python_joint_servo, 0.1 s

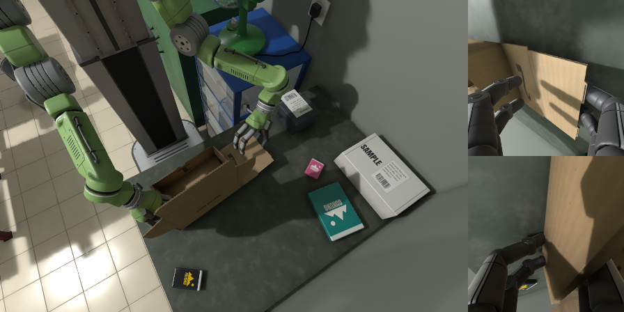R joints -2 -25 53 51 41 -65 -88, 516 -103 24, 41 34 -85, -19 94 28, 4, tips 18 -6 143, 18 14 144, -18 13 145, -18 -7 144. L joints 33 -17 33 70 73 -108 -91, 437 243 44, 31 -55 -78, 9 83 -55, 66, tips 18 41 147, 18 -41 147, -18 -41 147, -18 41 147. Torso joints 826. Base. Camera 726 -10 799, -35 23 -91, 51 86 2
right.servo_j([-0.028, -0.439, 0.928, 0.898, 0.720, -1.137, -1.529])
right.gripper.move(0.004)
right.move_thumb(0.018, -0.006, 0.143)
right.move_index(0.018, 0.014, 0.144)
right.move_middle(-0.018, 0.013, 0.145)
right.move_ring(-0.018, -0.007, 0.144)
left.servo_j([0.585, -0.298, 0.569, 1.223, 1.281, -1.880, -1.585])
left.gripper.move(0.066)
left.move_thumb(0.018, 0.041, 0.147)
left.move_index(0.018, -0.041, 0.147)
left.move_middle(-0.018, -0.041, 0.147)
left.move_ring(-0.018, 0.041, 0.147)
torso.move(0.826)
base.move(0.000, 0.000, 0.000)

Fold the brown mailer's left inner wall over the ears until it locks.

right.servo_j([-0.206, -0.473, 0.972, 0.910, 0.328, -1.092, -1.179])
right.gripper.move(0.000)
right.move_thumb(0.018, 0.007, 0.136)
right.move_index(0.018, -0.004, 0.135)
right.move_middle(-0.018, -0.016, 0.129)
right.move_ring(-0.018, 0.017, 0.131)
left.servo_j([0.569, -0.319, 0.590, 1.246, 1.287, -1.889, -1.553])
